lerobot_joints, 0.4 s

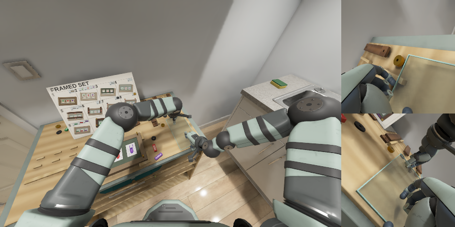R joints 117 30 31 129 10 46 -44, 456 -102 862, 18 8 -98, 90 39 19, 29, tips 13 10 91, 13 67 91, 5 36 63, -8 34 56. L joints 102 -9 55 59 55 3 -16, 612 -24 871, -8 1 -100, -100 -4 8, 28, tips 13 -11 91, 13 -68 92, 5 -36 62, -9 -34 55. Torso joints 717. Base. Head 0 47. Camera 134 -1 1450, 68 0 -73, 0 -100 0
{"right_j1.pos": 117.2, "right_j2.pos": 29.9, "right_j3.pos": 31.3, "right_j4.pos": 129.3, "right_j5.pos": 9.9, "right_j6.pos": 45.7, "right_j7.pos": -44.0, "right_grip.pos": 36, "right_thumb_x.pos": 13.2, "right_thumb_y.pos": 9.9, "right_thumb_z.pos": 90.7, "right_index_x.pos": 13.0, "right_index_y.pos": 67.3, "right_index_z.pos": 91.2, "right_middle_x.pos": 4.7, "right_middle_y.pos": 36.3, "right_middle_z.pos": 62.7, "right_ring_x.pos": -8.1, "right_ring_y.pos": 33.8, "right_ring_z.pos": 55.7, "left_j1.pos": 101.8, "left_j2.pos": -8.6, "left_j3.pos": 55.1, "left_j4.pos": 58.7, "left_j5.pos": 54.6, "left_j6.pos": 3.2, "left_j7.pos": -15.7, "left_grip.pos": 35, "left_thumb_x.pos": 12.9, "left_thumb_y.pos": -11.1, "left_thumb_z.pos": 90.8, "left_index_x.pos": 12.8, "left_index_y.pos": -68.1, "left_index_z.pos": 91.5, "left_middle_x.pos": 5.3, "left_middle_y.pos": -36.2, "left_middle_z.pos": 62.1, "left_ring_x.pos": -8.7, "left_ring_y.pos": -34.0, "left_ring_z.pos": 55.1, "t1.pos": 717.2, "forward.pos": 0.0, "left.pos": 0.0, "turn_left.pos": 0.0, "pan.pos": 0.0, "tilt.pos": 46.9}

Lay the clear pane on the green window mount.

{"right_j1.pos": 116.7, "right_j2.pos": 31.4, "right_j3.pos": 30.8, "right_j4.pos": 130.5, "right_j5.pos": 5.5, "right_j6.pos": 48.7, "right_j7.pos": -48.7, "right_grip.pos": 35, "right_thumb_x.pos": 13.3, "right_thumb_y.pos": 11.3, "right_thumb_z.pos": 90.3, "right_index_x.pos": 12.7, "right_index_y.pos": 67.6, "right_index_z.pos": 90.9, "right_middle_x.pos": 4.7, "right_middle_y.pos": 36.3, "right_middle_z.pos": 62.8, "right_ring_x.pos": -8.1, "right_ring_y.pos": 33.8, "right_ring_z.pos": 56.1, "left_j1.pos": 102.4, "left_j2.pos": -8.5, "left_j3.pos": 55.9, "left_j4.pos": 57.2, "left_j5.pos": 55.4, "left_j6.pos": -0.4, "left_j7.pos": -16.8, "left_grip.pos": 35, "left_thumb_x.pos": 13.0, "left_thumb_y.pos": -11.2, "left_thumb_z.pos": 90.8, "left_index_x.pos": 12.7, "left_index_y.pos": -67.8, "left_index_z.pos": 91.6, "left_middle_x.pos": 5.3, "left_middle_y.pos": -36.2, "left_middle_z.pos": 62.2, "left_ring_x.pos": -8.7, "left_ring_y.pos": -33.7, "left_ring_z.pos": 54.9, "t1.pos": 717.0, "forward.pos": 0.0, "left.pos": 0.0, "turn_left.pos": 0.0, "pan.pos": 0.0, "tilt.pos": 46.9}
